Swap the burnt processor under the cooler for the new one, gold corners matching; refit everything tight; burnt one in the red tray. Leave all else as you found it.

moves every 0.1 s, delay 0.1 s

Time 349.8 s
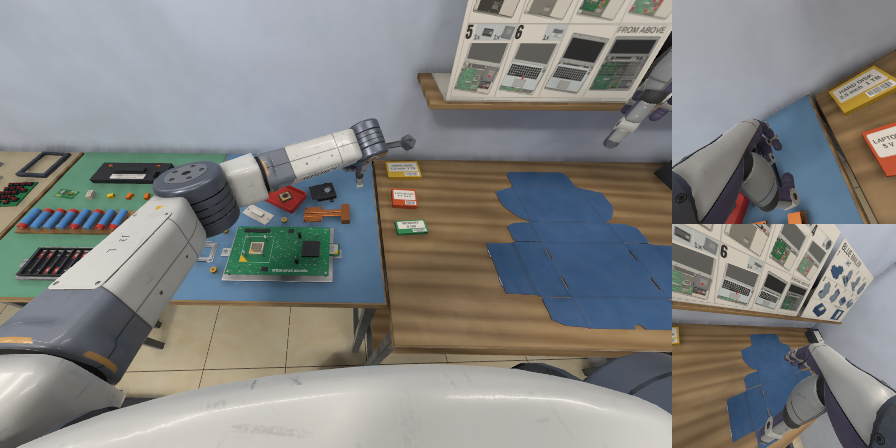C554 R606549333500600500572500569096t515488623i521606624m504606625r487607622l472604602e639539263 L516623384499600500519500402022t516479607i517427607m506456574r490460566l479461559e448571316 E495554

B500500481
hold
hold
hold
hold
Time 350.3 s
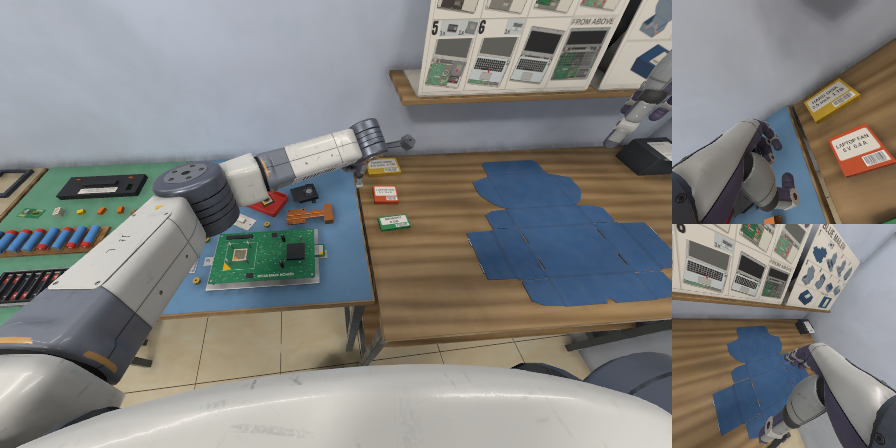C554 R606549333500600500572500569096t515488623i521606624m504606625r487607622l472604602e640539263 L516623384499600500519500402022t516479607i517427607m506456574r490460566l479461559e449571315 E495554

hold
L498500496500507500500t500505500i500496500
L495501491500516499500
L491503483500530499500
L488504476500542498500e445504494
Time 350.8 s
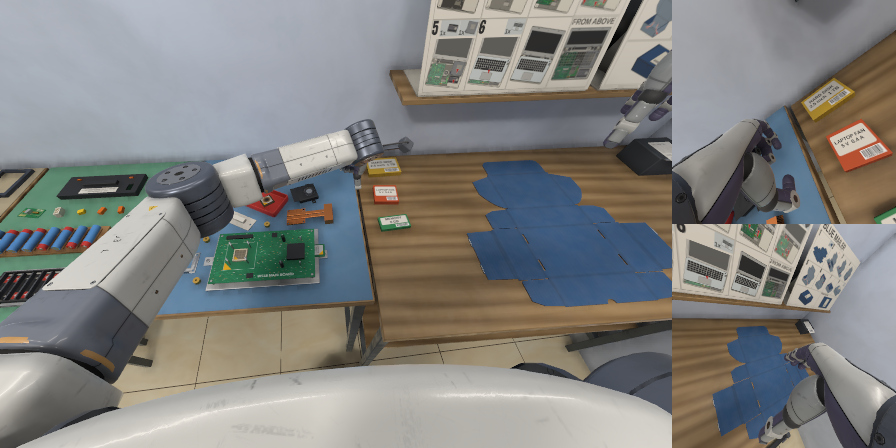C554 R605549333500600500572500569096t515488623i521606624m504606625r487607622l472604602e639539263 L515623382500600500509500400027t516482607i516424607m506456574r490460566l479461559e444572315 E495554

L485505471499551498500e440501490
L484505469498555497500e446500488
L486505471498552497500e458490491
L488504474498547498500e472480496
L488503477498544499500e482484497
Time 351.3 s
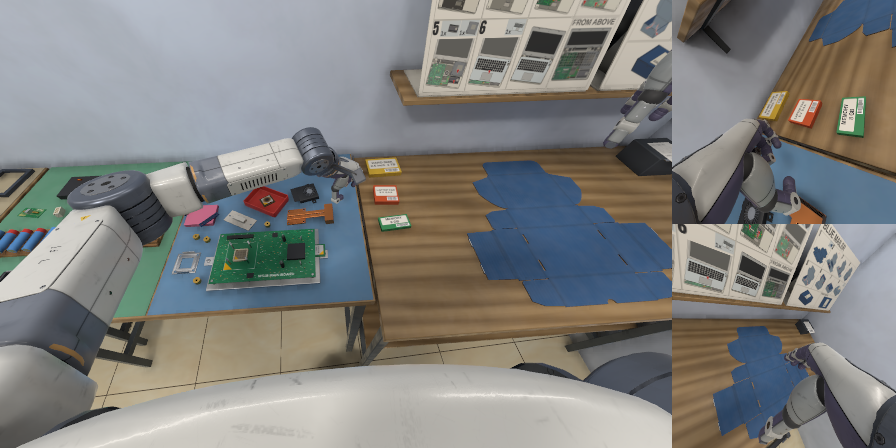C554 R606549333500600500572500569096t515488623i521606624m504606625r487607622l472604602e640539263 L509626369502600498434500425028t517483607i517423607m506456574r490460566l479461559e419572311 E495554

L488503477498543499500e491500497
L489504476497544498500e498513496
L488505474497548499500e507516499
L487504471497553500500e514511502
L487505469497556501500e522507506
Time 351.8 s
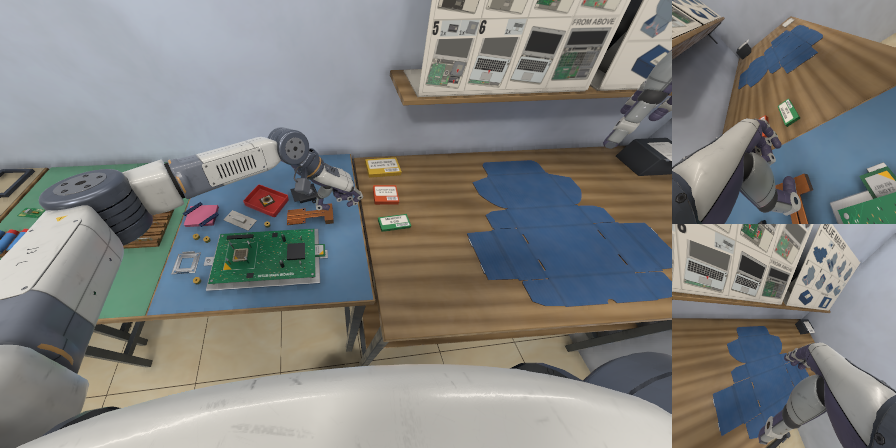C554 R606549333500600500572500569096t515488623i521606624m504606625r487607622l472604602e640539263 L503628356500600494400500491028t517483607i517423607m506456574r490460566l479461559e415571309 E495554

L487505467496557501500e527503508
L487505467496557502500e530500509
L486504467497558503500e529497508
L486504469498556503500e526496507
L486504471498552503500e522496506
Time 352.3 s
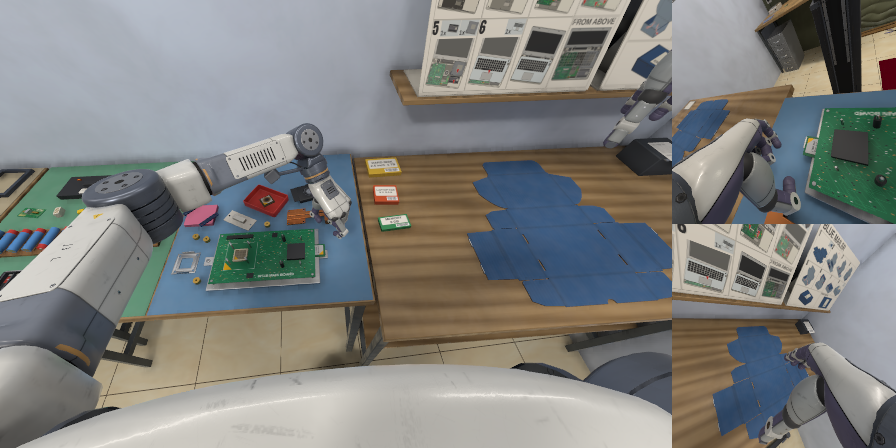C554 R606549333500600500572500569096t515488623i521606624m504606625r487607622l472604602e640539263 L496630341492599494435500576028t517483607i517423607m506456574r490460566l479461559e426573313 E495554

L489503476498541503500e516496504
L493502484499529503500
L496501492500515502500
hold
hold
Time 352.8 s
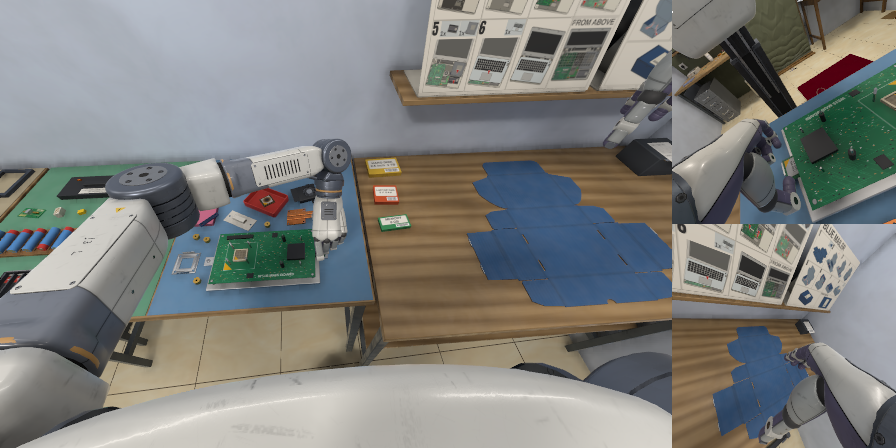C554 R606549333500600500573500569096t515488623i521606624m504606625r487607622l472604602e640539263 L491631331486599499492500600028t517483607i517423607m506456574r490460566l479461559e432571314 E495554

hold
hold
L500503500
L500505500500501500500
L500510500
L500512500
